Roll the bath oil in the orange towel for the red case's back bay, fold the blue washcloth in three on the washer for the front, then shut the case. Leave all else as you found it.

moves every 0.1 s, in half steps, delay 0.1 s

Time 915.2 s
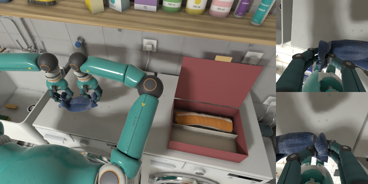C550 R446666382507600501600493501006t500484643i512508646m488506646e511616354 L410667380493600500600507501004t500511644i512492646m488489646e338614376

L500502500499498501500
R499500501500498500500
hold
hold
hold
B501497496
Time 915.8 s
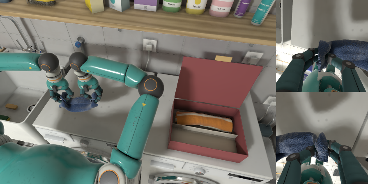C550 R447666381507600500600493502006t500484643i512508646m488506646e512616354 L410667380493600500600507502004t500511644i512492646m488489646e339614376

B501492489
B502486481
B503480473
B504475466
B505471461
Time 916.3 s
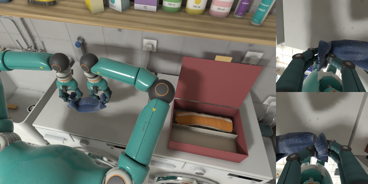C550 R460666379507600500600493495006t500484643i512508646m488506646e521616348 L423667380493600500600507495004t500511644i512492646m488489646e350614380

B505468458
B505466454
B505465452
B505465452
B505465452
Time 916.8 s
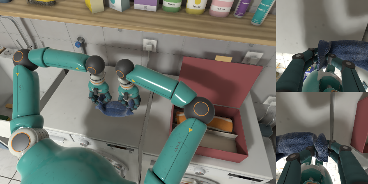C550 R495666369507600499597493479006t500484643i512508646m488506646e549616329 L459667376493600501597507479004t500511644i512492646m488489646e386614389

B505467454
B505469458
B504473464
B504477469
B503483476
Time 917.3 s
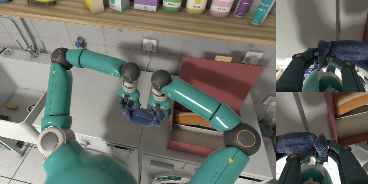C550 R526666354507600498593493463006t500484643i512507646m488505646e574616306 L492667367493600502593508464004t500511644i512492646m488489646e423614391

B502488483
B501494491
hold
hold
hold
